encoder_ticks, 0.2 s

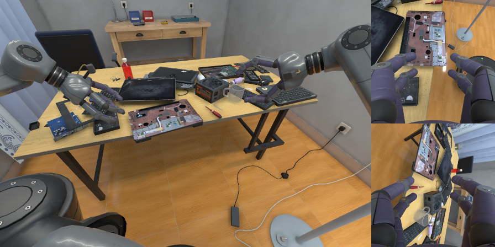R joints 68 25 -43 91 101 -78 -23, 682 100 242, -3 84 -54, 17 53 83, 85, tips 22 -52 176, 22 52 176, -22 52 176, -22 -52 176. L joints 74 134 -78 115 -44 65 -156, 407 515 160, 51 -40 -76, -61 -79 0, 77, tips 22 48 176, 22 -48 176, -22 -48 176, -22 48 176. Torso joints 426. Camera 123 42 506, 65 37 -67, 49 -87 0
2822,2327,1553,3084,3197,1162,1788,85,22,-52,176,22,52,176,-22,52,176,-22,-52,176,2885,3570,1156,3358,1552,2783,274,77,22,48,176,22,-48,176,-22,-48,176,-22,48,176,426

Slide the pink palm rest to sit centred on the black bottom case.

done
